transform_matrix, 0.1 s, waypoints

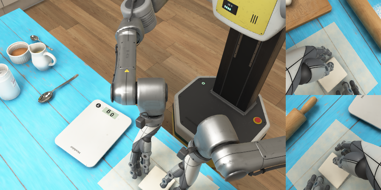R 753 187 82, 9 81 -58, 37 -57 -73, 35, tips 26 89 116, 34 135 121, 6 145 129, -22 136 122. L 755 187 83, 27 -77 -58, -22 -63 74, 35, tips 26 -88 116, 34 -135 121, 6 -144 129, -22 -136 122. Camera 1021 406 862, -43 -45 -79, -72 70 -1
right matrix: 0.925 0.369 0.094 0.753 0.146 -0.572 0.807 0.187 0.352 -0.733 -0.582 0.082; gripper: 0.035; thumb: 0.026 0.089 0.116; index: 0.034 0.135 0.121; middle: 0.006 0.145 0.129; ring: -0.022 0.136 0.122
left matrix: 0.936 -0.222 0.272 0.755 0.073 -0.634 -0.770 0.187 0.343 0.741 -0.577 0.083; gripper: 0.035; thumb: 0.026 -0.088 0.116; index: 0.034 -0.135 0.121; middle: 0.006 -0.144 0.129; ring: -0.022 -0.136 0.122

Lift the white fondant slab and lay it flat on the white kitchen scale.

right matrix: 0.924 0.371 0.098 0.753 0.143 -0.569 0.810 0.190 0.356 -0.734 -0.578 0.082; gripper: 0.036; thumb: 0.026 0.088 0.117; index: 0.034 0.136 0.121; ring: -0.022 0.137 0.123
left matrix: 0.937 -0.222 0.271 0.755 0.074 -0.629 -0.774 0.184 0.342 0.745 -0.573 0.082; gripper: 0.036; thumb: 0.027 -0.088 0.116; middle: 0.005 -0.146 0.127; ring: -0.022 -0.136 0.123
